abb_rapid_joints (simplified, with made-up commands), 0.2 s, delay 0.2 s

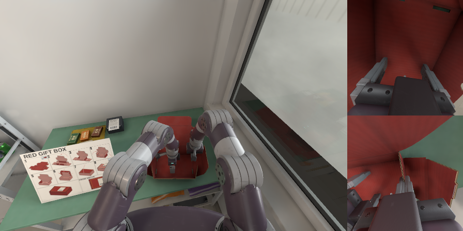R joints -9 53 19 86 -1 21 9, 480 -122 68, 2 0 -100, 2 -100 0, 3. L joints -24 60 24 74 0 22 -65, 451 11 15, 0 0 -100, -100 -1 0, 93. Torso joints 792. Base. Camera 20 0 873, 72 0 -69, 1 -100 0
T_ROB_R: MoveAbsJ [-9.3,52.8,19.0,86.1,-1.2,21.0,9.5], v10, fine, tool0;
T_ROB_R: g_MoveTo 2.9;
T_ROB_L: MoveAbsJ [-24.3,60.0,24.1,74.4,0.3,21.5,-65.4], v10, fine, tool0;
T_ROB_L: g_MoveTo 92.8;
Set_torso [792.3];
Set_base [0.0,0.0,0.0];

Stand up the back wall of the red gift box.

T_ROB_R: MoveAbsJ [-9.5,55.5,19.5,84.5,-1.7,20.8,9.7], v60, fine, tool0;
T_ROB_R: g_MoveTo 4.1;
T_ROB_L: MoveAbsJ [-24.3,61.1,24.1,73.6,0.2,21.5,-64.9], v30, fine, tool0;
T_ROB_L: g_MoveTo 93.6;
Set_torso [790.8];
Set_base [-0.1,0.1,0.0];
